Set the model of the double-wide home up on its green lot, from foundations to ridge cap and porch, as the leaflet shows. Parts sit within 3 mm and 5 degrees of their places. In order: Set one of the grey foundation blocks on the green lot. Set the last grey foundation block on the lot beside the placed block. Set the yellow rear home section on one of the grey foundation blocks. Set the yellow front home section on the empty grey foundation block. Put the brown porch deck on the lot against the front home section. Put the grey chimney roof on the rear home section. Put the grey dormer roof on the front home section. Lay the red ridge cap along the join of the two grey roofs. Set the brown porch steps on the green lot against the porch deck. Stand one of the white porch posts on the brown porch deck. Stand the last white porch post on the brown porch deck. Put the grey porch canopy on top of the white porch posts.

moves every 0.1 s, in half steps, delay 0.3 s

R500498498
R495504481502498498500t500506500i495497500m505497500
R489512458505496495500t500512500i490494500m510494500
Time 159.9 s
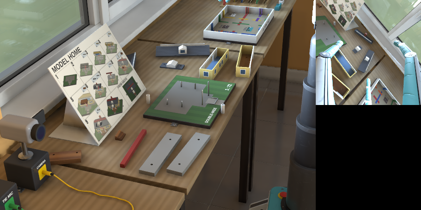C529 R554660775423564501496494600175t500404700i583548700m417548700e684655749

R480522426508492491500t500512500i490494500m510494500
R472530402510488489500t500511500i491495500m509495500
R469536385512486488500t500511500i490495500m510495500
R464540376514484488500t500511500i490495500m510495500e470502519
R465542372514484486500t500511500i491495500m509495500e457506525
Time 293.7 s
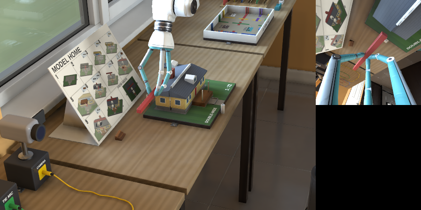C529 R492703645485591461594500465007t500479698i503502699m495501700e563607740

R572478624
R571480621500502500500e587398535
R568486617500504500500e583412526
R563494608498504500500
R552510588
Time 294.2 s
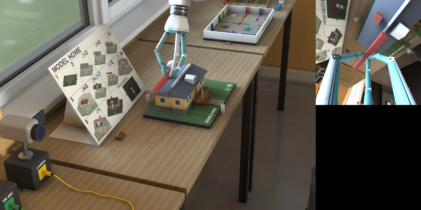C529 R505699670484590460593500463007t500479698i503502699m495501700e581586751

R540526565
R526536539
R513536520
R505524505
R504514499
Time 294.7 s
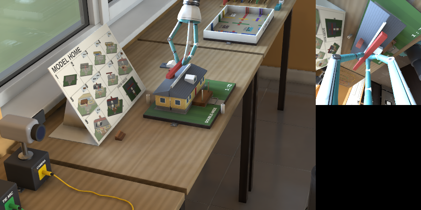C529 R516700689483590460592500461007t500479698i503502699m495501700e590576753

hold
hold
hold
hold
hold
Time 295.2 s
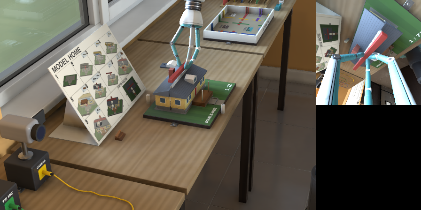C529 R517704691484590460592499461007t500479698i503502699m495501700e589577753

hold
hold
R501498496
hold
hold
R503496496
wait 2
R503500496
R500504498500498502500
R500508498498496502500
R500508498498494502500
R499508496498494500500
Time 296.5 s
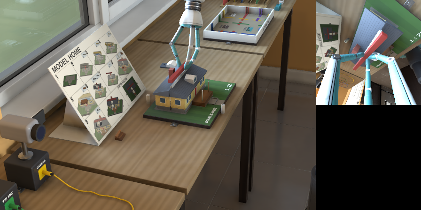C529 R516704691484590460592500461007t500479698i503502699m495501700e589577753

R499508496
R498508498500496500500
R500510498
R504510499
R505512497
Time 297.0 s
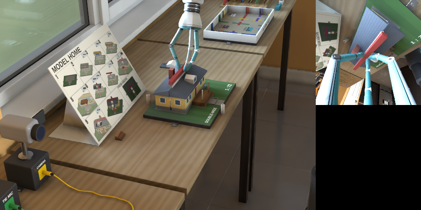C529 R516706691485589458594499465007t500479698i503502699m495501700e587579753

R505510497
R503510496
R502508498
Rt500518494i474485486m527485485
Rt500516495i476486487m526486486
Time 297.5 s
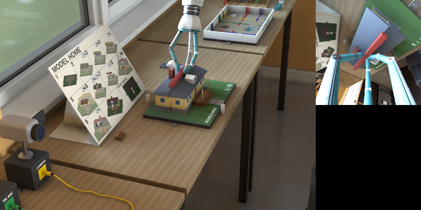C529 R516709691485589458594499466007t500479698i503502699m495501700e586580753

Rt500519494i473484485m529485484
Rt500522493i470482483m532483482
Rt500524491i467481480m535481479
Rt500489500i507504500m495504500
Rt500490500
Rt500488501
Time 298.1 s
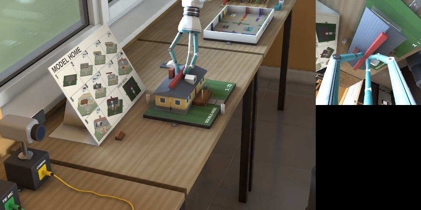C529 R516710691485589458594500466006t500480698i502502699m496501700e586581752

Rt500493501
Rt500500501m497502500
Rt500504500m497503500
Rt500507500m497503500
Rt500503500m498503501
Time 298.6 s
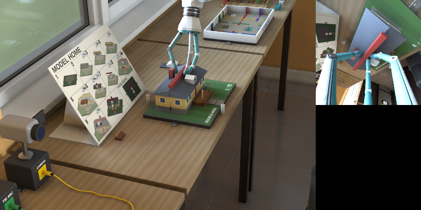C529 R516710691485589458594499466023t500467698i509506699m491505700e586581752

hold
Rt500498500m501502501
Rm502500501
Rm504499501
Rm504497500
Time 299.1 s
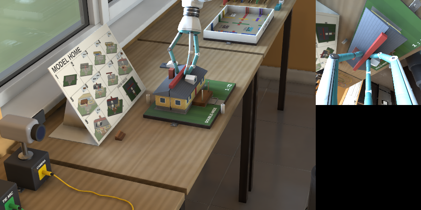C529 R516710691485589458594500466022t500473699i509506699m489507700e586581752

Rm502498499
R503496496t500507501i510505500m489505499
R503476496t500501501i515508500m483509499
R501450494t500494501i520511500m480511500
R487426480507502507500t500489500i517510500m482511500
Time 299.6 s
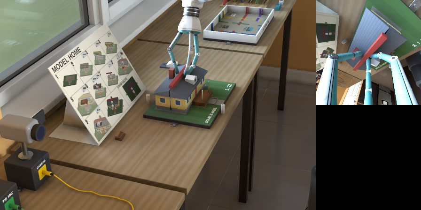C529 R516710691485589458594499466021t500473699i510507699m491505700e586581752

R472414459514504514500i508505500m491506500
R454426435523504522500i502501500m497502500
R441448419526506527500
R430470407529506531500
R425486404531508534500
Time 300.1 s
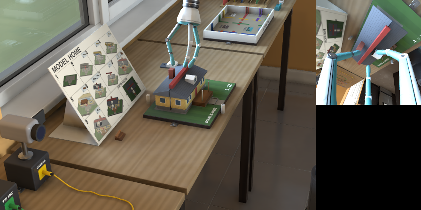C529 R511698687479591464593507464059t500465699i531518699m468518699e589576753

R418492399533508534500
R414496396533508534500
R408496393532508530500
R408496393530506525500e391630415
R406496393527506519500e391616401
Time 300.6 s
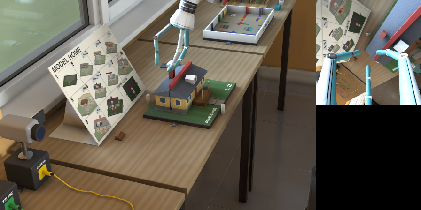C529 R495695669459590485587534465058t500465699i531518699m469518699e574595748

R406496393524504512500
R406498393521504506500
R406500395520502499500
R408510397517502497500
R411526402515502494500
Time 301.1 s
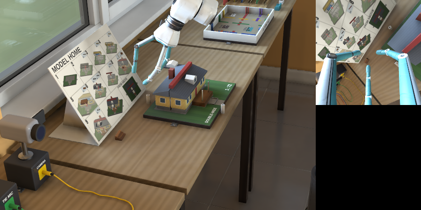C529 R475695649448586503581550470058t500465699i531518699m469518699e552619727

R421554414513502494500
R437580429511500496500
R456598450509500497500
R475604469
R490598486
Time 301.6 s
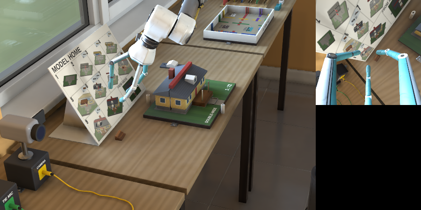C529 R457702631452587513583550474058t500465699i531518699m469518699e537629700

R499586496
R502568498
R502550498
R504530499
hold
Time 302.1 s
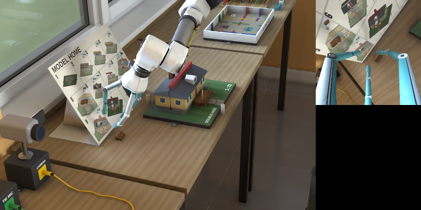C529 R454722628453587515583550475058t500465699i531518699m469518699e538638690

R502502500
hold
hold
hold
hold
hold
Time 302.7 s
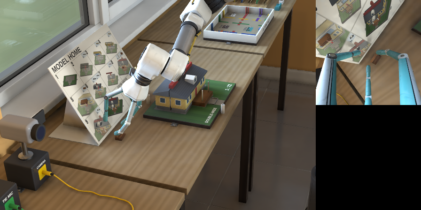C529 R454726627452587515583550475058t500465699i531518699m469518699e538639689

R504496501
hold
hold
R502496500
R502496500
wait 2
R502498498
R502502498
R500506498
R500510498
R500510498
R503510496
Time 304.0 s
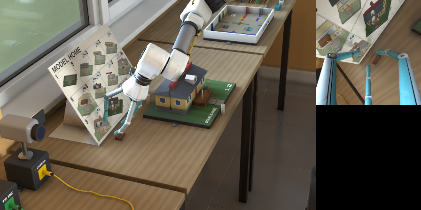C529 R454726628452587515583550475058t500465699i531518699m469518699e539639690

R503510496
R502512498
R502512498
R502512498
R502510498
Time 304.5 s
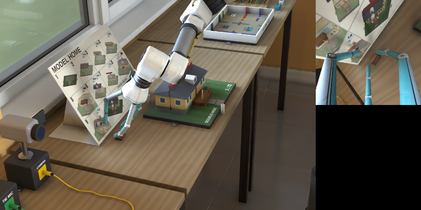C529 R453729627452587515583550475058t500465699i531518699m469518699e539641688

R502510498
R502508500
hold
hold
hold
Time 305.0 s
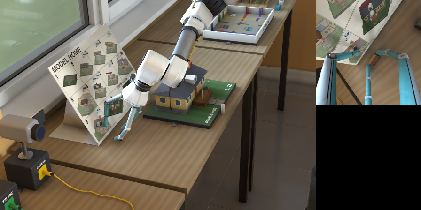C529 R453731627452587515583550475058t500465699i531518699m469518699e539642687

Ri496498500m504498500
Ri494496501m507496501
Ri494496501
Ri493496501m507496501
Ri492496500m508495500
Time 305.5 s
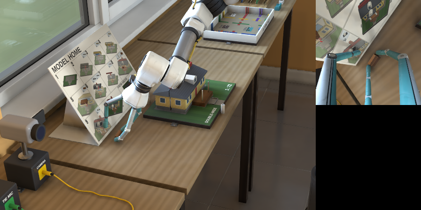C529 R453732627452587515583550475054t500465699i528516699m472516700e539642687

Ri492497500m509495499
Ri490498500m510496499
Rm509498499
Ri489498499m509500499
hold
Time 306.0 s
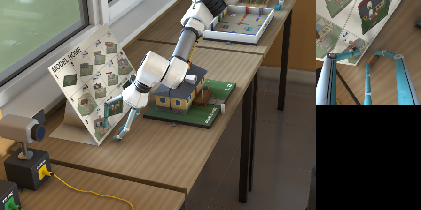C529 R453732627452587515583550475047t500465699i525512702m476511701e539642687

Ri490498498
hold
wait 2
Re517526495
R503496496e532548491
Re545566485
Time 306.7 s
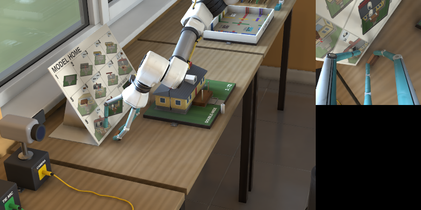C529 R453732627452587515583550475047t500465699i524512702m476511702e539642687

Re548570480
Re549568474
Re550566468
Re551562462
Re552560456
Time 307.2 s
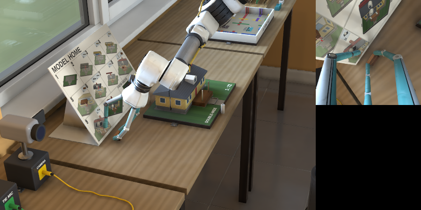C529 R453732627453587514583549475047t500465699i524512702m476512702e547653684

Re553558450
Re552554444
Re551550438
R502498500e550546431
Re549540427
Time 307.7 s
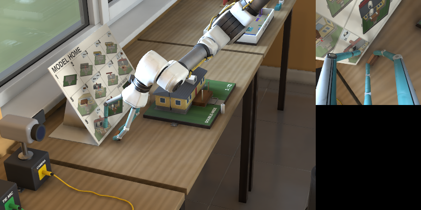C529 R453732627453587514583549475047t500465699i524512702m476512702e557665675

R502498500502502502500e545534422
Re544528420
Re540522418
R504480501e530512432
R504452501e514504456
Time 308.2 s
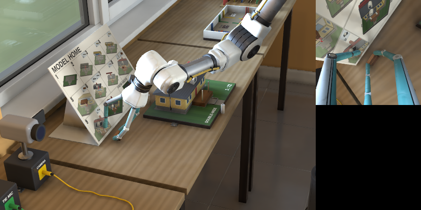C529 R453732627452587514583550475047t500465699i524512702m476512702e567673661

R504416501e497496479
R504388501e487490492
R515370507e486490498
R530364515e491494503
R556378530500502500500
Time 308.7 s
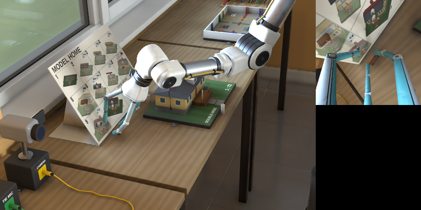C529 R453722627452586515583550475047t500465699i524512702m476512702e571675652

R581400546
R604430558500504500500
R619458567502504498500e572538541
R624478570502506498500
R628490572
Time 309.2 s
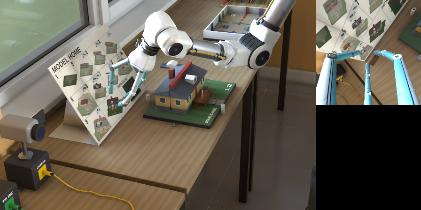C529 R464699634452586515582551474047t500465699i524512702m476512702e574677655

R628494572500506498500
R627496574e605528550
R627498574500506500500e609522549
R628498572e616516548
R630498573502506498500e617510550
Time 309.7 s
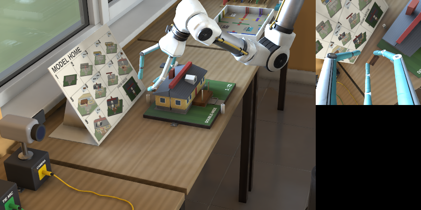C529 R489697649452586517582550471047t500465699i524512702m476512702e593684666

R628496572502506498500e621502551
R628502572e629494552
R626508572500506498500e641484554
R623526567e655474553
R613548564500506500500e666460548
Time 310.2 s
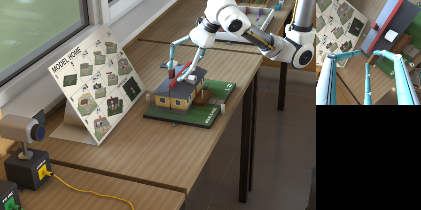C529 R515697664453586518581550469047t500465699i524512702m476512702e618686676

R591574550e658452537
R565592535e630452526
R539598521e591462513
R519594507e558474506
R508576501e532486501
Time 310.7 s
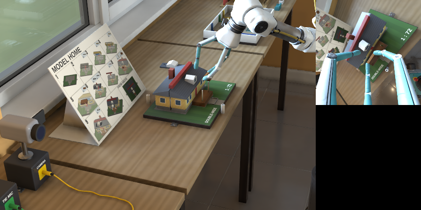C529 R535707676454587519580550466047t500465699i524512702m476512702e649679685

R502558498e518492501
R502536498
hold
R500506498
hold
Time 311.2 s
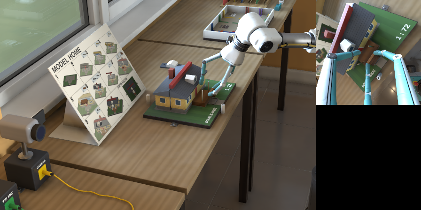C529 R538723678454587520580550466047t500465699i524512702m476512702e657676685

hold
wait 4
R498498498
hold
hold
hold
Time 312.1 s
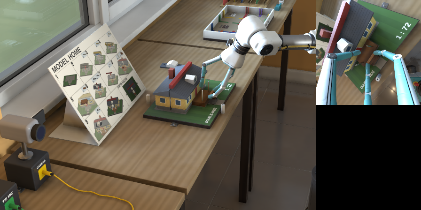C529 R538724678454587520580550466047t500465699i524512702m476512702e658676685

hold
R500502498
R498506498502500498500
R496510497
R495512495504498499500
R495512495
R498512498
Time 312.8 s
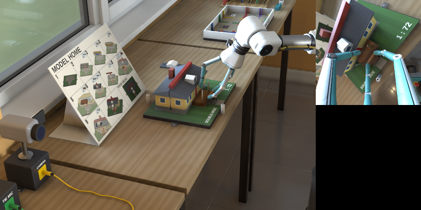C529 R537725678454587520580550467047t500465699i524512702m476512702e657676685

R500510498
R500510498
R500510498
R500510498
R502508498
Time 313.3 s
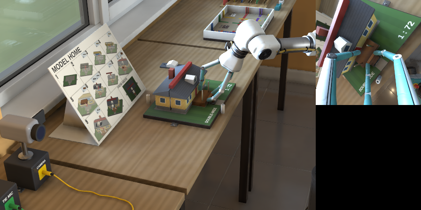C529 R537727677454586521580550468047t500465699i524512702m476512702e656676685

hold
R500498498
Rm509501499
hold
hold
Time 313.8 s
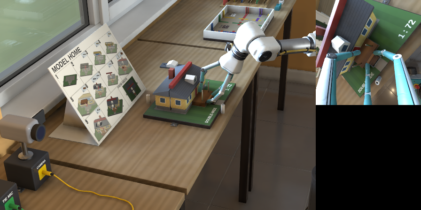C529 R537728677454586521580550468046t500465699i524511702m476510702e657676685

hold
Rm510500498
Ri506503500m494503500
Ri509505500m491505500
Ri509505500m491505500
Ri505503499m494504500
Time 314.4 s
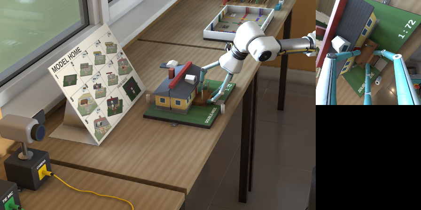C529 R537728677454586521580550468047t500465699i524511702m476511702e656676685

Ri499501499m501501499
Ri496500498m504500498
hold
Rm502500499
hold
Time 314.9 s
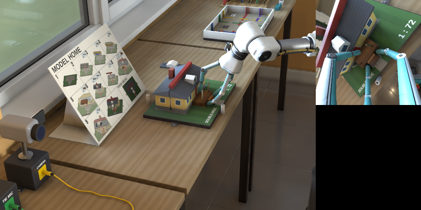C529 R536728677454586521580550468058t500465699i531517701m469516701e656676685

hold
R505478495497498495500
R510460489489496490500
R515454480481492483500
R521462473473488477500
R526472468468484472500e464508520
R528478464466482472500
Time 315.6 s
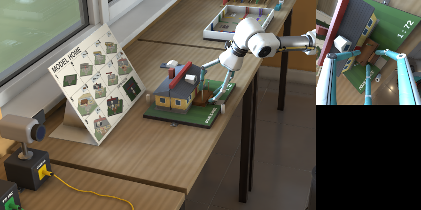C529 R538724676458589516583545467055t500465699i529516700m471516700e654677687

R529484462464482472500
R529488462462482471500
R526494464464482474500
R524496467466484476500e469500529
R523502471471486479500e476490545
